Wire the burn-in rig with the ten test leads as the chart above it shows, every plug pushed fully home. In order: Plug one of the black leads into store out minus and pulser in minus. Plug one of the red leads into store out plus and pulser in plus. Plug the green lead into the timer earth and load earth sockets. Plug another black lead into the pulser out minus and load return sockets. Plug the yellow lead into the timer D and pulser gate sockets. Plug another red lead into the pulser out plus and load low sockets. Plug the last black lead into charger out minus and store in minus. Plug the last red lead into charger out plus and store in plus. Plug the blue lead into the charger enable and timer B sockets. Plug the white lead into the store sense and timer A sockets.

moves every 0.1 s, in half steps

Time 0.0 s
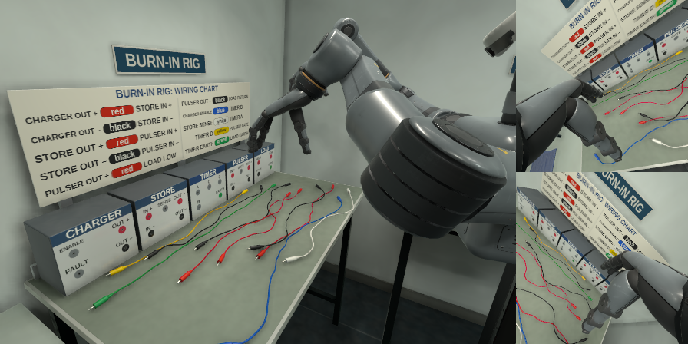C519 R546512504500600500405500532096t517487622i529606624m506607625r482607621e634520514 L516537406500600499595500468096t517513622i529394623m506393625r482393621e542520311

hold
hold
L496498501501502503500
R500500500 L491496503504506506500
L484492505506510508500
L477488505506512513500
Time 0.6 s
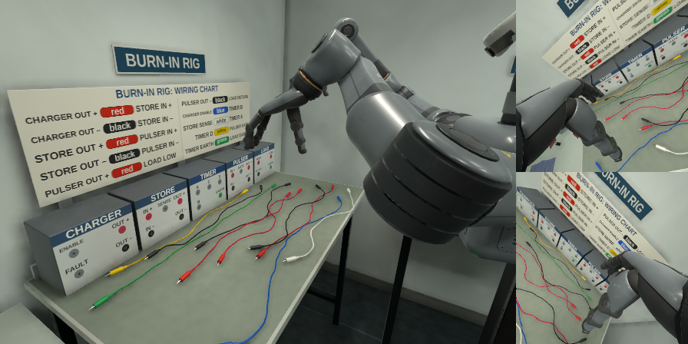C519 R546512504500600500405500532096t517487622i529606624m506607625r482607621e634520514 L513536407496600502593504464096t517513622i529394623m506393625r482393621e542520310

L470482507509514518500
L466478508511518523500e505518485
L460474506510522528500e505528478
L457470503510524535500e510522476
L454462498507526542500e514522471
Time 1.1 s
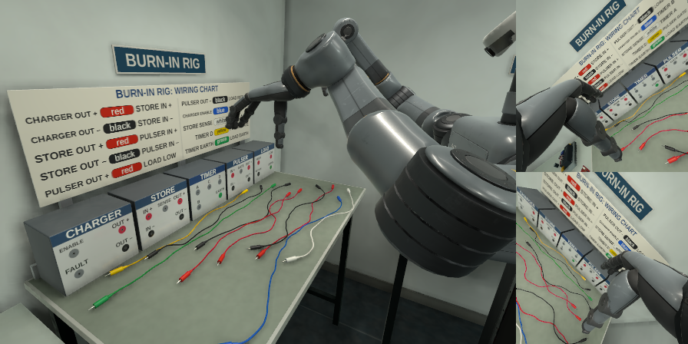C519 R546512504500600500405500532096t517487622i529606624m506607625r482607621e634520514 L501529409471595515578532446096t517513622i529394623m506393625r482393621e544525305

L456456494503528549500e514526471
L457450490498528556500e516526470
L462446487493528565500e520526466
L470444484489530572500e524526466
L479442480480528580500e528520461
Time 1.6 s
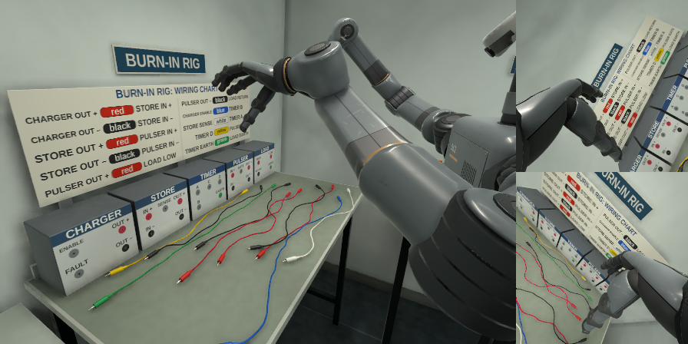C519 R546512504500600500405500532096t517487622i529606624m506607625r482607621e634520514 L489513406428564525530562427096t517513622i529394623m506393625r482393621e548532296

L492444479472526585500e530518461
L508450484465526592500e531518464
L523458489457526597500e532516466
L538462494448522607500e532510466
L551464500438518616500e528506473
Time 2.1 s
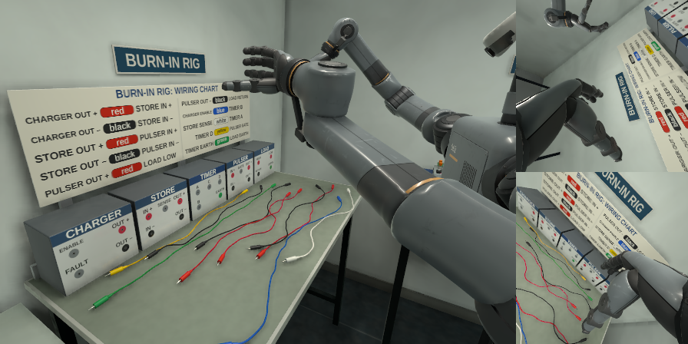C519 R546512504500600500405500532096t517487622i529606624m506607625r482607621e634520514 L495498404407492535464521409096t517513622i529394623m506393625r482393621e557535287

L558466504434514623500e523498480
L562470510435512626500
L561480514438508625500
L559492513438506625500
L555506512438508623500
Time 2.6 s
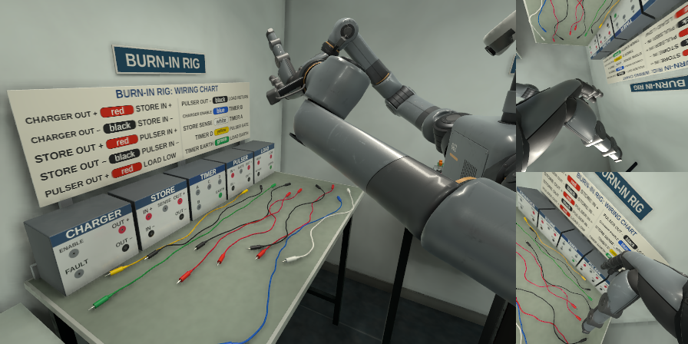C519 R546512504500600500405500532096t517487622i529606624m506607625r482607621e635520514 L513491407464437569490430430096t517513622i529394623m506393625r482393621e562533282

L549524510438510618500e513480494
L542542506436510616500e516478490
L534556499436514611500
L520570490434518604500
L505578478432518598500
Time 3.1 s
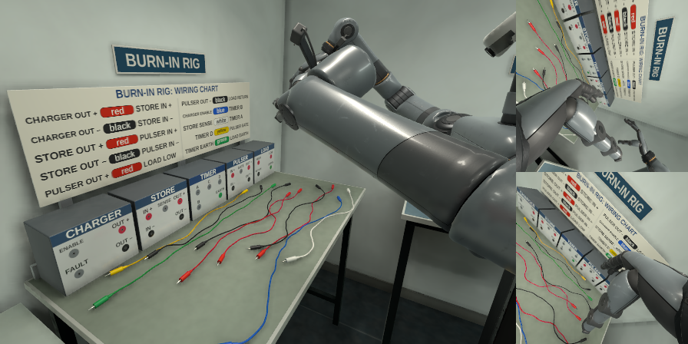C519 R546512504500600500405500532096t517487622i529606624m506607625r482607621e634520514 L524508408526487596567431472096t517513622i529394623m506393625r482393621e566529280

L494582468430520591500
L485580457431522580500
L477576448432522572500e507490498
L470570439432520564500e507492498
L466562432434520554500e507490498
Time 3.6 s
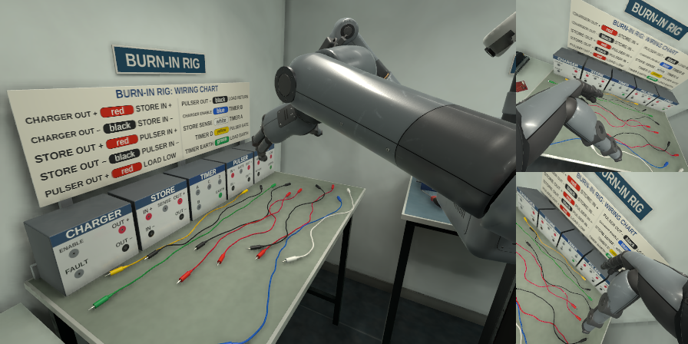C519 R546512504500600500405500532096t517487622i529606624m506607625r482607621e634520514 L518532392526565572596479484096t517513622i529394623m506393625r482393621e569525279

L465550427437520544500e507488498
L466540425439518537500e504490499
L469532429445514532500e507492498
L471524434451512526500e507492498
L476518437456512519500e504492499
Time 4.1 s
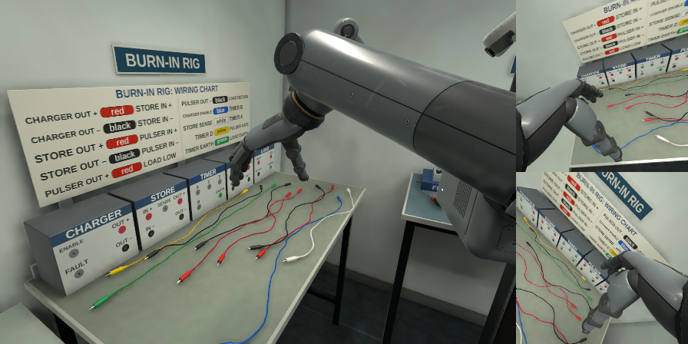C519 R546512504500600500405500532096t517487622i529606624m506607625r482607621e634520514 L508542371508596526596499474096t517513622i529394623m506393625r482393621e571522278

L481512443461510515500e502496501
L484508453467506510500
L487506462474504508500
L492504474483504507500
L497500484491502503500
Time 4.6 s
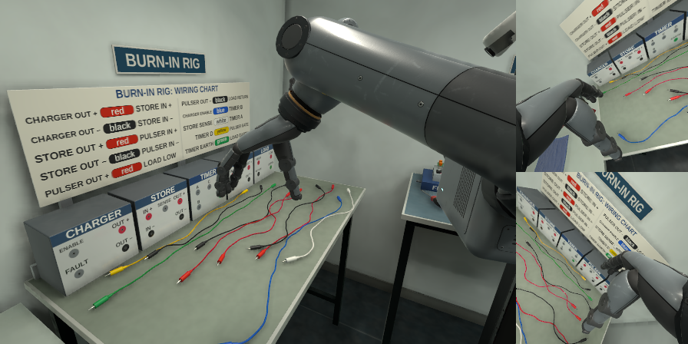C519 R546512504500600500405500532096t517487622i529606624m506607625r482607621e634520514 L504544359500600501595500468096t517513622i529394623m506393625r482393621e572521278

L498500493496502501500
hold
hold
hold
L502498501
R500494500e500494500 L502492501e497498501
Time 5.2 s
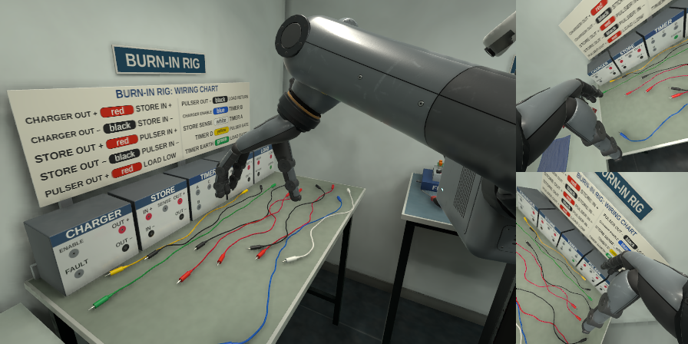C519 R546512504500600500405500532096t517487622i529606624m506607625r482607621e634520514 L504544359500600500595500468096t517513622i529394623m506393625r482393621e572521278

R500480500e500480500 L500478500e496484501
R500462500e500464500 L500464500e498466499
R503452499e498454499 L500454500e497456501
R503448499e496454499 L503450499e497458503
R500452500e496458499 L503452499e497462501
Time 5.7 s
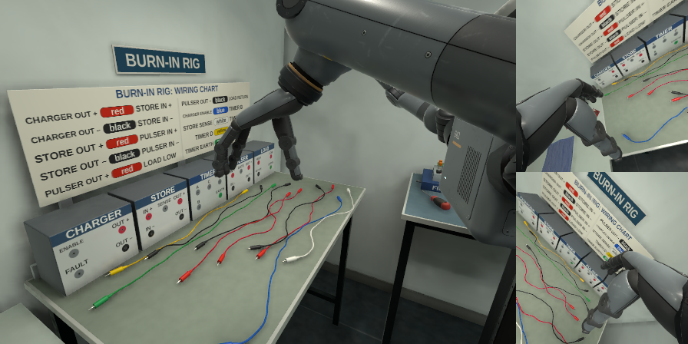C519 R546502504500600500405500532096t517487622i529606624m506607625r482607621e634510514 L504534359500600500595500468096t517513622i529394623m506393625r482393621e572512278

R500458500e498460499 L500458500e497462501
R500468500e504462501 L497468501e502458501
R500482500e509474503 L500482500e505466497
Le504482499
hold
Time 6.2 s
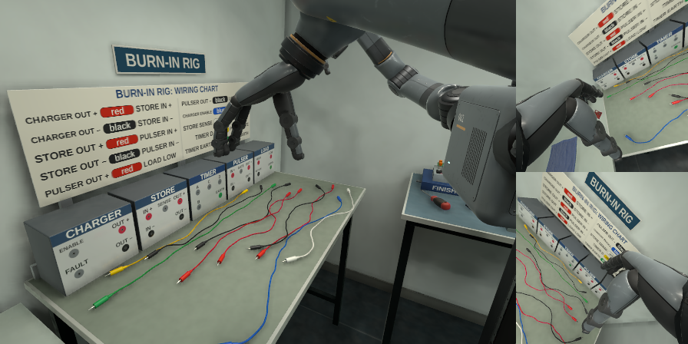C519 R546495504500600500405500532096t517487622i529606624m506607625r482607621e634502514 L504527359500600500595500468096t517513622i529394623m506393625r482393621e572503278

hold
hold
R500500500
L500500500 B504500499
B514500496
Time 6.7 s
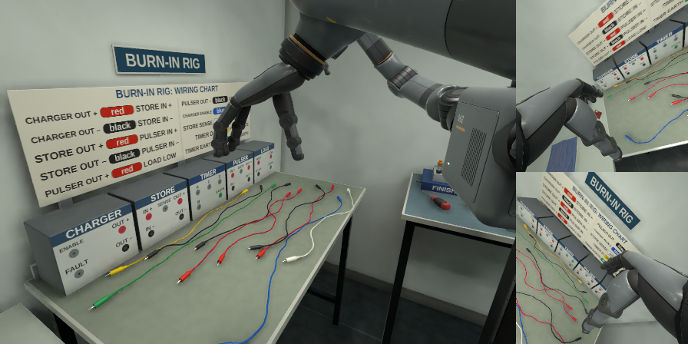C519 R546495504500600500405500532096t517487622i529606624m506607625r482607621e634503515 L504527359500600500595500467096t517513622i529394623m506393625r482393621e572504278

B527500492
B538500487
B548499484
B556499482
B560499482
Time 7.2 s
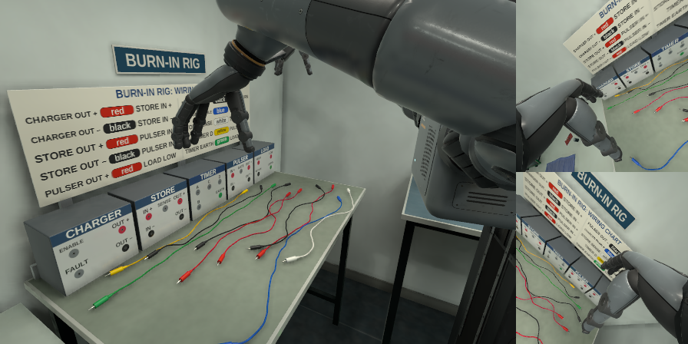C519 R530495516500600501407500537096t517487622i529606624m506607625r482607621e619503523 L481527374500600500593500463096t517513622i529394623m506393625r482393621e546504290

B562499483
B561499482
B558499483
B552499484
B544499487
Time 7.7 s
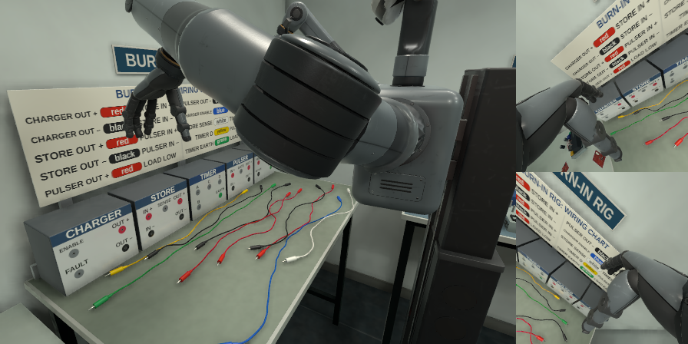C519 R508495536501600500410501543096t517487622i529606623m506607625r482607621e598503535 L450527396500600500590500457096t517513622i529394623m506393625r482393621e509504308

B533499491
B521500495
B509500498
B502500491
B499500477
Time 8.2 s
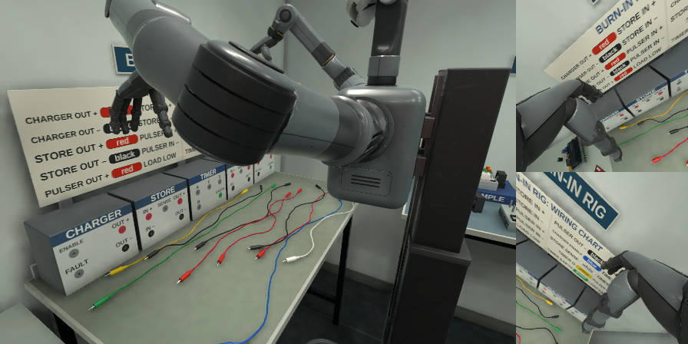C519 R502495542501600500411501545096t517487622i529606623m506607625r482607621e592503540 L440527404500600500589500455096t517513622i529394623m506393625r482393621e497504315

L504498501 B499500466
R502502507 B500500469
B501500485
R496502499
hold
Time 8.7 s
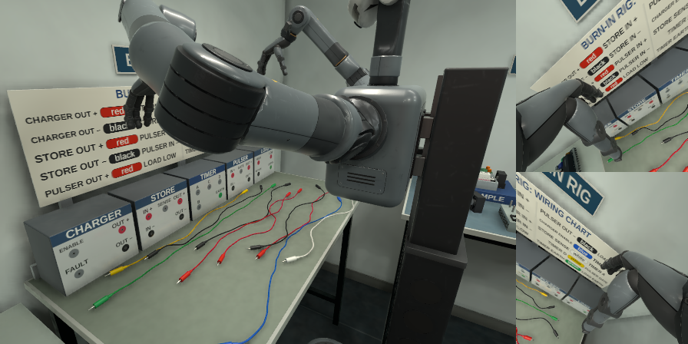C519 R515495549500600500415500553096t517487622i529606623m506607625r482607621e603503539 L441527417500600500585500447096t517513622i529394623m506393625r482393621e489504322

hold
hold
R503500505
hold
L500500500
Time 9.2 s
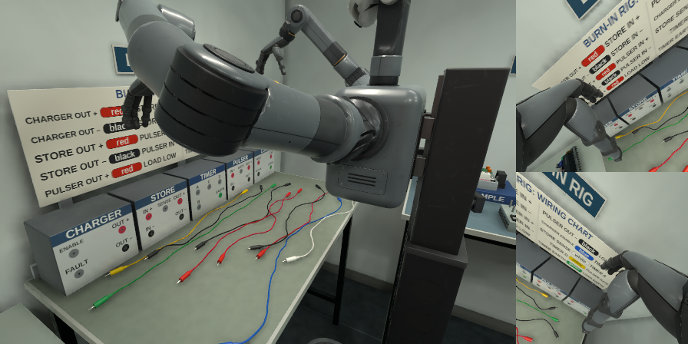C519 R513495548500600500415500552096t517487622i529606623m506607625r482607621e602503539 L441527416500600500585500448096t517513622i529394623m506393625r482393621e490504322

hold
hold
hold
Lt500504499i501495498m500498499
Lt500512494i501491495m500491495r499495497
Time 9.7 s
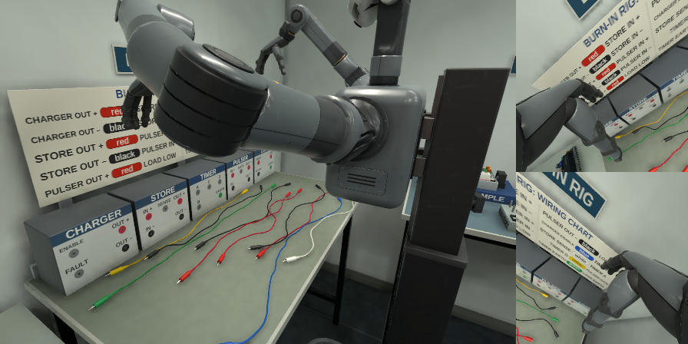C519 R513495548500600500415500552096t517487622i529606623m506607625r482607621e602503539 L441527415500600500585500448096t517513622i529394623m506393625r482393621e490504322

Lt500519489i502482489m500483489r499490494
Lt500519487i502481486m500482487r498482487
Lt500513490m500489491r498482486
Li501492491m500491493
Lm500495496r499493495
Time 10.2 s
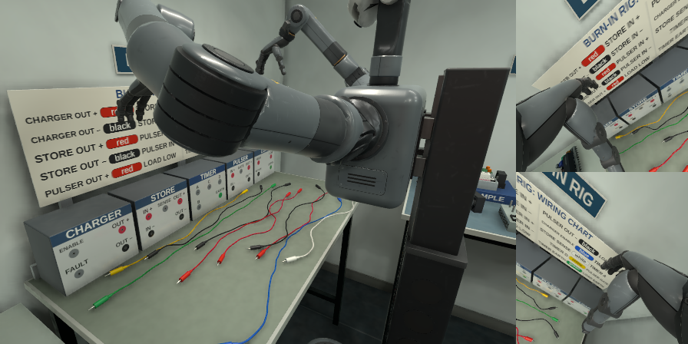C519 R513495548500600500415500552096t517487622i529606623m506607625r482607621e602503539 L441527415500600500585500448096t517536607i532372609m506372610r480372606e490504322

hold
Lr500499499
Rt500496499i501505498m500502499r500501500
Rt500488495i501513493m500509495r499506497
Rt500482490i502522486m500517489r499512493
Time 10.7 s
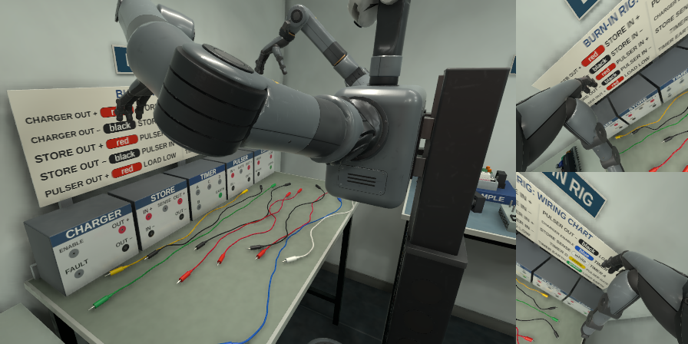C519 R513495548500600500415500552096t517480619i530613620m506613622r482610619e602503539 L441527415500600500585500448096t517536607i532370607m506369608r480369604e490504322

Rt500481487i502518486m500518487r498519486
Ri502513489m500511491r498514489
Rt500493494i501508492m500509493
Rt500497497i500503496m500505496r499506495
hold
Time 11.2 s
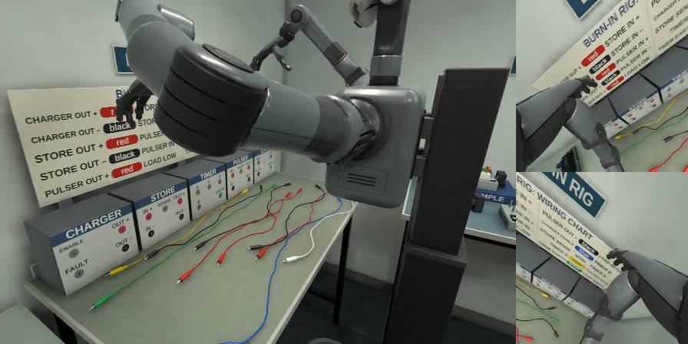C519 R513495548500600500415500552096t517464607i532631606m506631608r480629606e602503539 L441527415500600500585500448096t517536607i532370607m506369608r480369604e490504322

hold
R503510499 L500508494
R505524497 L498516487
R512542496 L497528478498498499500
R517558493499500497500 L495540471498496499500
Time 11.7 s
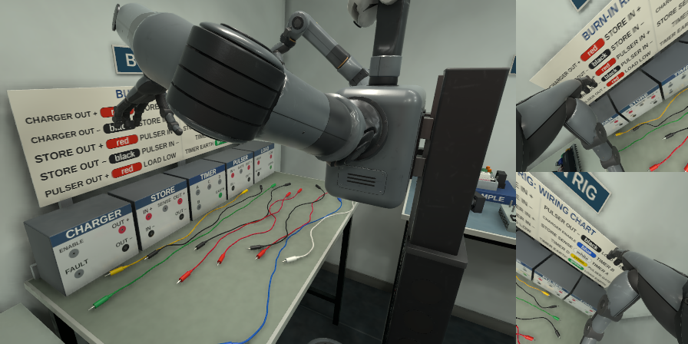C519 R515502547501600500415500552096t517463607i532630606m506631608r480631604e606504538 L440532412501600499586499449096t517536607i532370607m506369608r479369604e495500319

R521576492 L494554462
R523590493 L494564454498496499500
R524594491501498498500e587452453 L493564451498494499500
R521590488 L491564451501496498500
R517592487499500497500 L488568448499496497500
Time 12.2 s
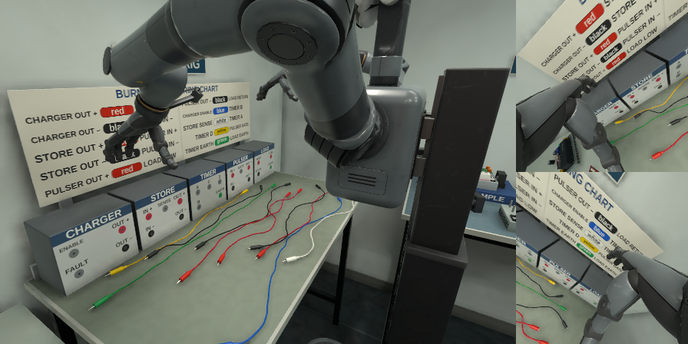C519 R521524545503600500414502551096t517463607i532630606m506631608r480631604e627493527 L439548401502600498587497451096t517536607i532370607m506369608r479369604e511482319

R520598485 L487574443499496497500
R524604491498500499500 L489578444499494497500
R527608494 L490576446496494499500
R527610494499498497500 L492576447496496499500
R528608492 L490576446499496497500
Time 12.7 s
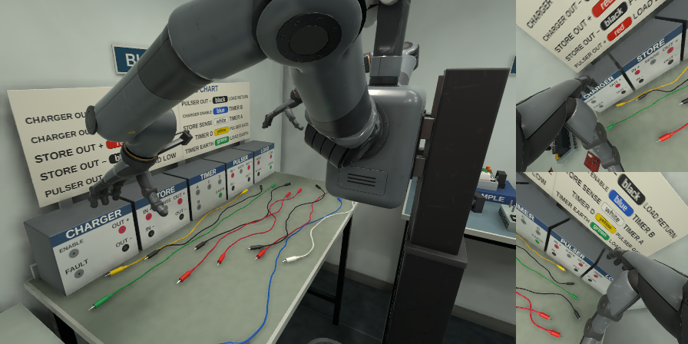C519 R529556541505600499413505550096t517463607i532630606m506631608r480631604e632482517 L436570384505600497590494456096t517536607i532370607m506369608r479369604e512482319

R527608488499500497500 L489576444499496497500
R525606487499500497500 L490576442497494497500
R523606489499498497500 L490574448
R521604492499498497500 L490570459498496499500
R518596496499500497500 L489564469
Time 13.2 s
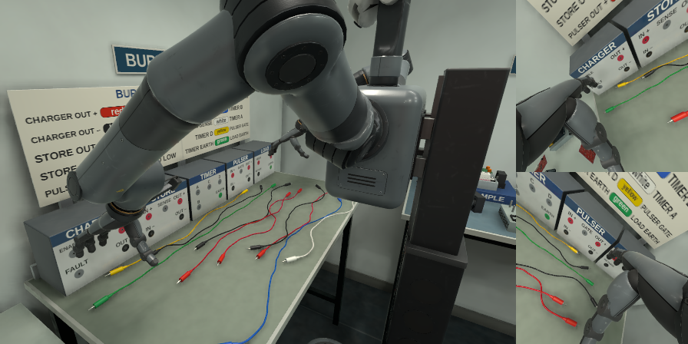C519 R536585537507600497413508549096t517463607i532630606m506631608r480631604e629488523 L433591370507600495591492460096t517536607i532370607m506369608r479369604e507487317

R511586499501500498500 L489560475498498499500
R501572503501500498500 L487550487
R494562504 L486544497500498500500
R492550506 L488536504
R491536508 L490530505
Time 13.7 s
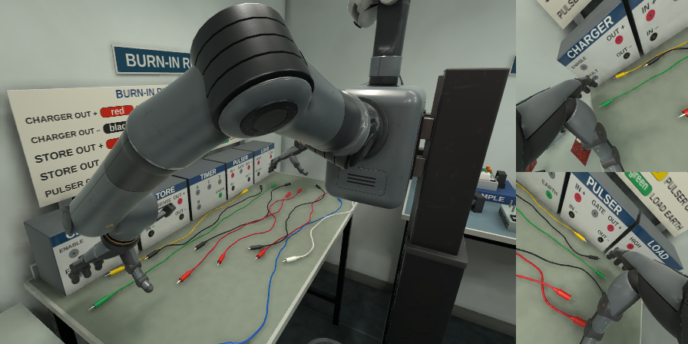C519 R535603538508600497413509549096t517463607i532630606m506631608r480631604e627504531 L430603369508600495592491461096t517536607i532370607m506369608r479369604e501498316

R492526506 L492522504
R495516503 L495514503
R496508501 L497506501
hold
hold
hold
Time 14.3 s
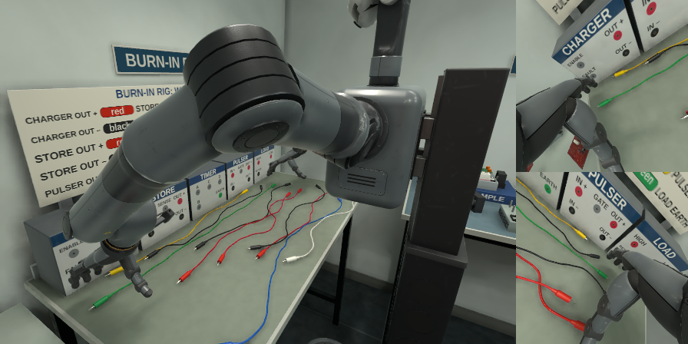C519 R534606539508600497413509549096t517463607i532630606m506631608r480631604e627509533 L429606369507600495592491461096t517536607i532370607m506369608r479369604e499501316

hold
R502514501 L506514506
R501532503 L513530513
R498546506 L512544515500502500500
R496552505500498500500 L508550513
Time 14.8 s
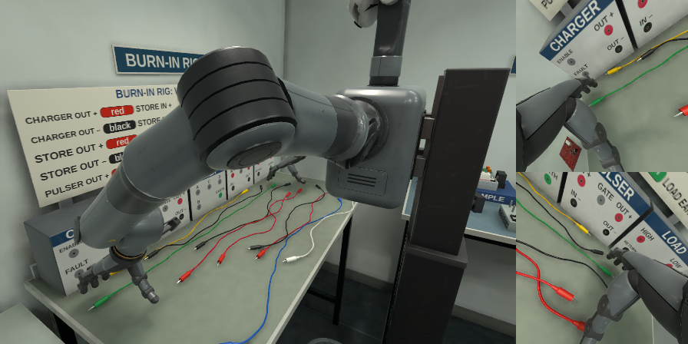C519 R534614540508600497413509549096t517463607i532630606m506631608r480631604e626514534 L431614371507600495591492460096t517536607i532370607m506369608r479369604e497506316

R497544503 L505544510
R497532501 L501534504
R497520501 L500522500
R500512500 L501514498
R505506497 L505506497
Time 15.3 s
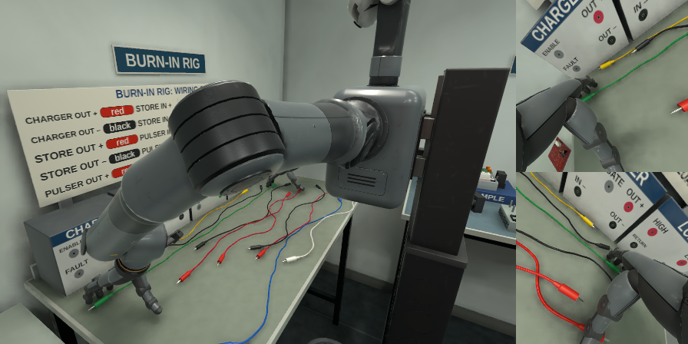C519 R533621540508600497413509548096t517463607i532630606m506631607r480631604e625522535 L432621372507600495591492460096t517536607i532370607m506369608r479369604e495512316

R510500495501500498500 L513502494499500497500
R518496489497498495500 L525496489497500495500
R528494484496496492500 L537492483496500492500
R538492481495494490500 L544490481496500488500
R541490478494492487500 L547488478494500485500
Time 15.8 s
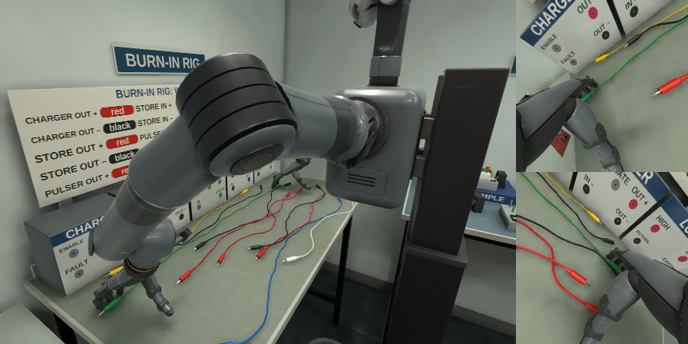C519 R541619536515599495412515545096t517463607i532630606m506631607r480631604e626516534 L441619368514599492590484460096t517536607i532370607m506369607r479369604e497507315

R540490480494490487500 L550490477492500485500
R538486481494490487500 L547486480494500485500
R525472487495494490500 L532474485496500488500
R510462495497496495500 L518464491
R500462500 L507462498
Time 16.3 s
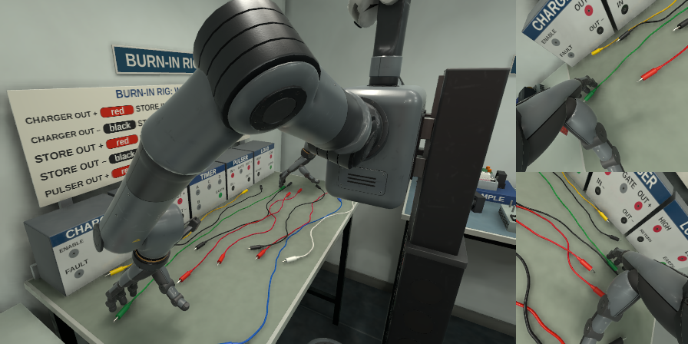C519 R548613532523597492411524538096t517463607i532630606m506631607r480631604e628506531 L450613364523596488588474461096t517536607i532370607m506369607r479369604e502496316

R497470501 L500466500
R497484501 L497480501
hold
R500500500
hold
R498500499 L499500502
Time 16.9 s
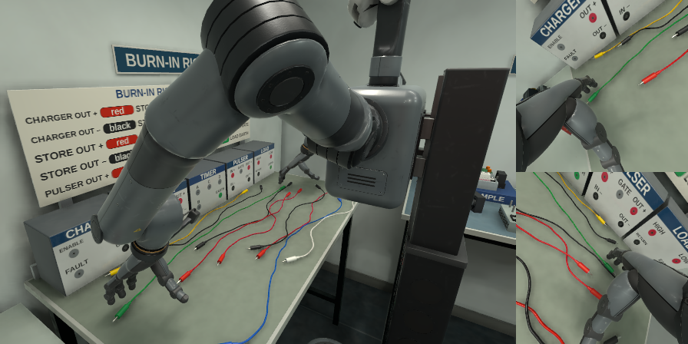C519 R547609533523597492411524538096t517463607i532630606m506631607r480631604e628503530 L450608364524596488588473461096t517536607i532370607m506369607r479369604e503493317

R487500496501502503500 L499500516
R467502491501504504500 L496502537501502503500
R443506481503506505500 L494506563504502508500
R424506475504506508500 L493508586504502508500
R415506472504508508500 L491506596503504509500
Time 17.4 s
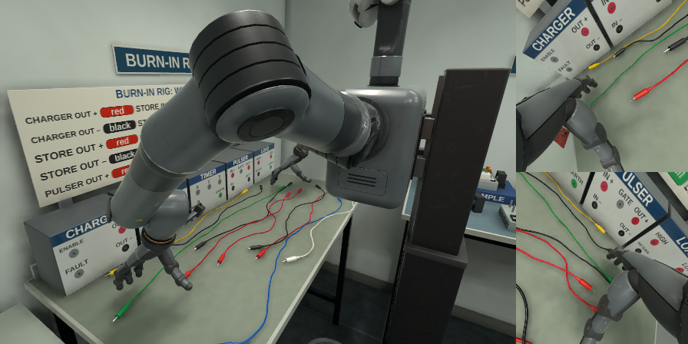C519 R536610529519598493411520542096t517463607i532630606m506631607r480631604e625515534 L449610377520597489589478460096t517536607i532370607m506369607r479369604e499501316

R412506473504508508500 L491506598505504510500
R415506472504508508500 L491506596505502510500
R415506470506508508500 L491506596503502509500
R418508473506506508500 L490508594504504508500e457572528
R425512477504506508500 L491512585504504508500
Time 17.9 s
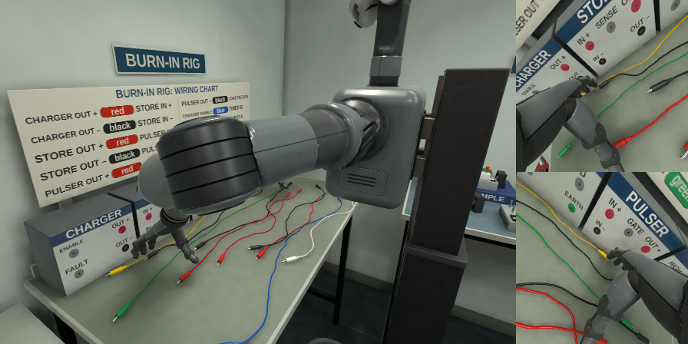C519 R514612522512599496414513549096t517463607i532630606m506631607r480631604e610537538 L446611402511599492589487457096t517536607i532370607m506369607r479369604e488522320

R448522485503504505500 L493522565504502508500
R471530492 L495530540
R489530496501500503500 L498530518
R498526499 L499528504
R500518500 L500522500
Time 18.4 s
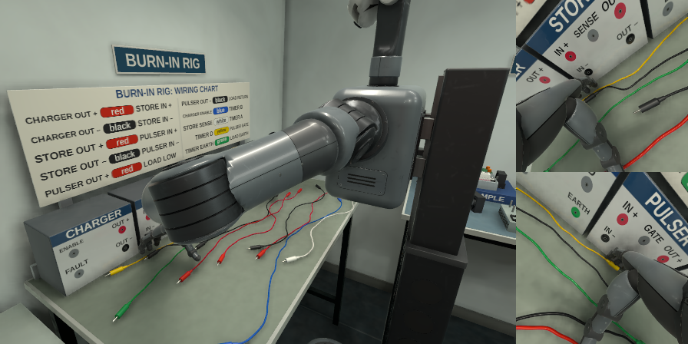C519 R503618520508600497414508551096t517463607i532630606m506631607r480631604e602546537 L444619414507600494589491455096t517536607i532370607m506369607r479369604e484533326

R502518501 L498514499
R504514501 L503506499
R507512498 L510504495
R510510495 L521500486499504497500
R516508490m500497503 L532498479497506495500
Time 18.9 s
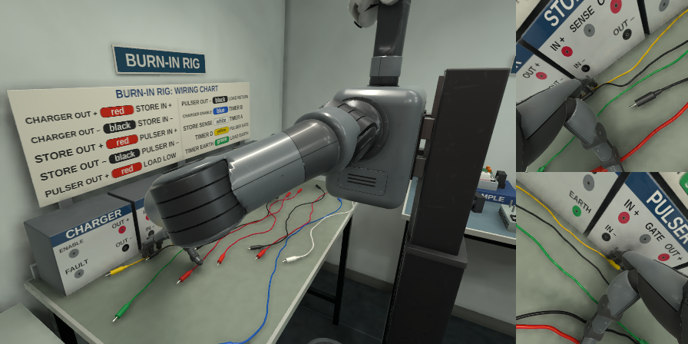C519 R503620519506600499414506551096t517463607i532631606m506634605r480631604e603546536 L447620413507600494588491454096t517536607i532370606m506367606r479369604e485532325

R520508490m500495504 L542496476496508492500m500502501
R522508490i500498501m500493506 L545494473495510490500
R523508489m500491506 L545494473493512489500m500503501
R520510490i500499500m500491506 L545494473492512491500m500503502
R520510490m500488507 L545494473494512492500
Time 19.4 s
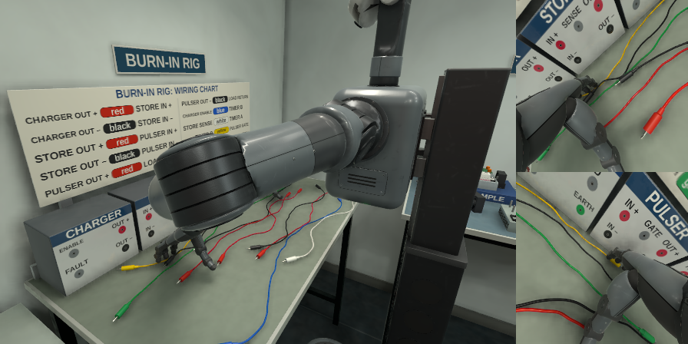C519 R507619517506600499414505551096t517463607i532629607m506637604r480631604e606545536 L459619405514598489583482447096t517536607i532370606m506369607r479369604e488524320

R523510489i500501500m500487508 L545494471495512490500i500501500
R520506490m500487508 L545494473493510489500
R517502493m500488507e505500497 L542492476492510491500
R507484498m500502498 L530478480496508494500
R503474497m500506496 L517464487497506495500
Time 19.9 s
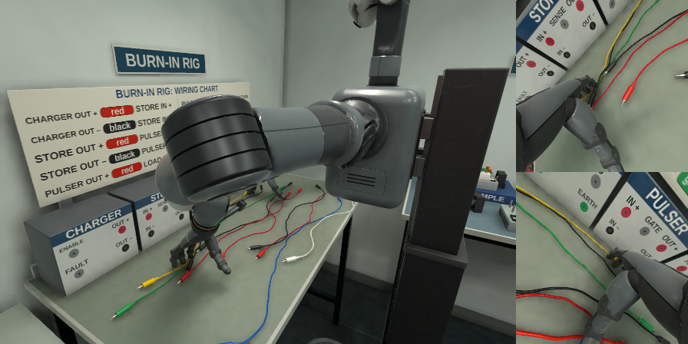C519 R511618515508600497415508551096t517463607i532630606m506624611r480631604e609543536 L470615397519597482576474440096t517536607i532370606m506370608r479369604e493514317

R503474497m500507496 L506462496m500499499
R500482500 L497468501500500500500
R499492502 L495482503
L497494501
hold
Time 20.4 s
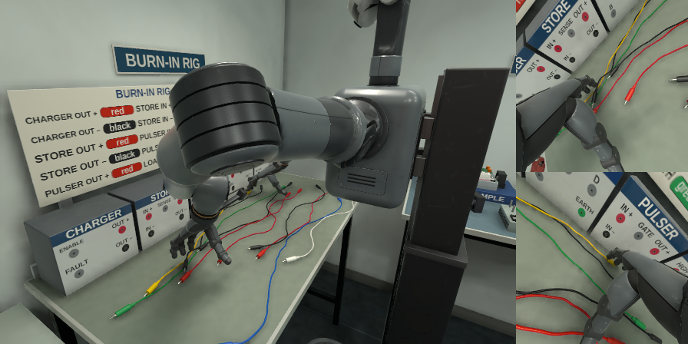C519 R512614515508600497414509551096t517463607i532630606m506631607r480631604e609541537 L471608397520596482575473439096t517536607i532370606m506369607r479369604e495508317

R501498498
R498498499
R484496510
R471496518
R465506522
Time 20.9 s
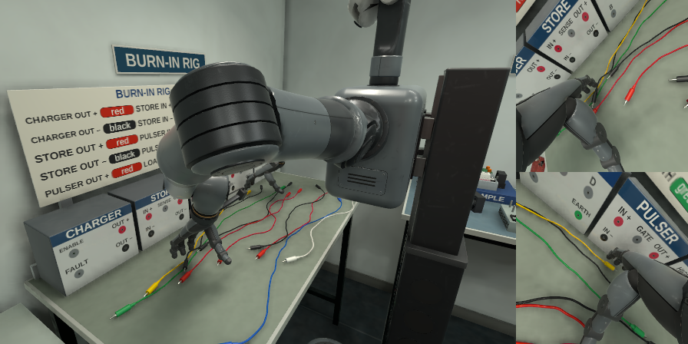C519 R507614517509600497414509551096t517463607i532630606m506631607r480631604e607542537 L471608397520596482575473439096t517536607i532370606m506369607r479369604e495508317

R463516522500498500500
R476524515
R492530506
R500524500
R500514500
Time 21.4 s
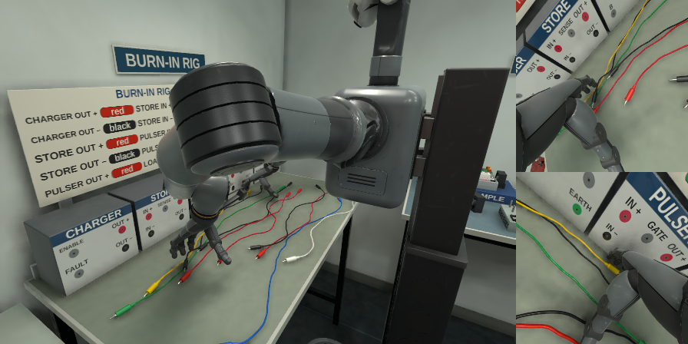C519 R503620520509600497414509550096t517463607i532630606m506631607r480631604e603546536 L471608397520596482575473439096t517536607i532370606m506369607r479369604e495508317

R505506497
R513502492
R525500483499498497500
R537496478497496495500m500499501
R545494473496496492500
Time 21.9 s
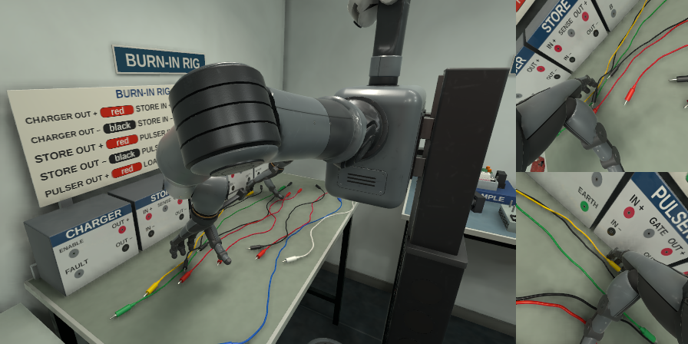C519 R510620516511599496413511549096t517463606i532630606m506632607r480631604e606544536 L471608397520596482575473439096t517536607i532370606m506369607r479369604e495508317

R548494470495494490500m500498501
R550494470495492490500
R550494470495494490500
R550494470495494490500m500498501
R550496470495494490500
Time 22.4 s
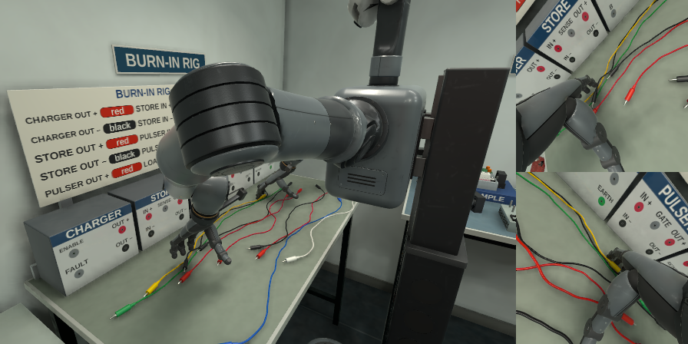C519 R523618507519598493412520543096t517463607i532630606m506632607r480631604e612538537 L471608397520596482575473439096t517536607i532370606m506369607r479369604e495508317

R550494470495494490500
R547492471495494490500
R535480478496494492500
R521466488497496495500m500498501
R506460496m500500501
